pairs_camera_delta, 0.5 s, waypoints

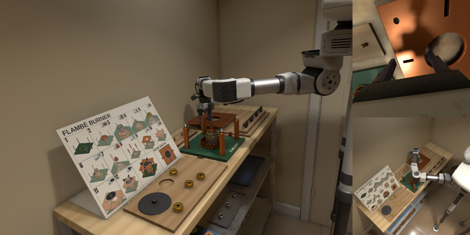R 167 28 1304, 10 94 31, 55 -31 77, 84. Base. Camera 482, -10 -95 -31

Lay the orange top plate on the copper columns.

position x=+0 y=+0 z=+0 grip=-29 | base forward=+0 left=+0 turn_left=+0.0
